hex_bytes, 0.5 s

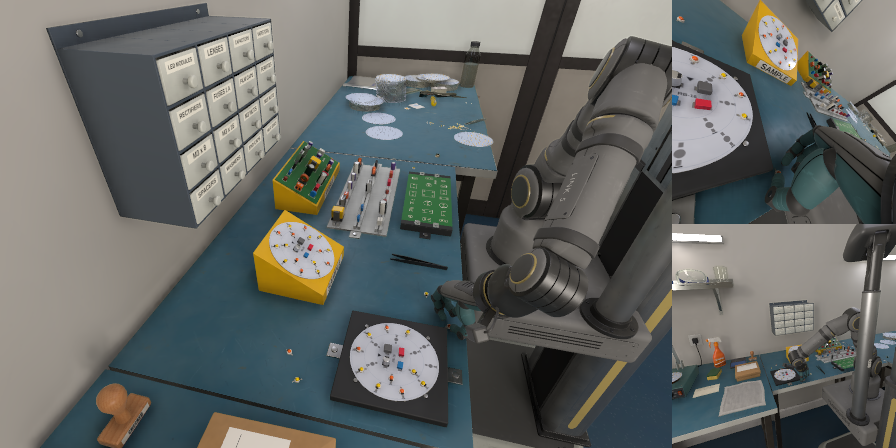R 192 486 400, 0 100 0, -42 0 91, 6, tips 14 26 91, 15 53 92, 6 36 62. Base. Camera 488, 1 58 82, 100 -1 0

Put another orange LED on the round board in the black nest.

7FD7FC80D800800800FFF8018257FB80C78B7F8800800800800800800
